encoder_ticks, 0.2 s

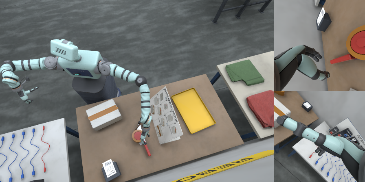R joints 76 91 -30 119 140 -110 63, 404 -275 400, -16 -7 -98, 89 42 -18, 45, tips 100 -4 38, 18 54 105, 4 54 106. L joints 53 92 -63 71 115 -33 -39, 552 612 169, 20 42 -88, -90 44 1, 44, tips 12 -11 105, 18 -68 105, 3 -68 105. Torso joints 239. Base. Camera 755 587 1480, -42 -7 -90, -13 99 -2
2916,3085,1707,3403,3643,801,2767,45,100,-4,38,18,54,105,4,54,106,2651,3091,1329,2855,3356,1677,1609,44,12,-11,105,18,-68,105,3,-68,105,239,0,0,2048

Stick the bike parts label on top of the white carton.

2919,3085,1706,3405,3644,800,2770,45,100,-5,37,18,54,105,4,54,105,2648,3091,1331,2854,3360,1678,1605,44,12,-11,105,18,-68,105,3,-68,105,239,1,-1,2049
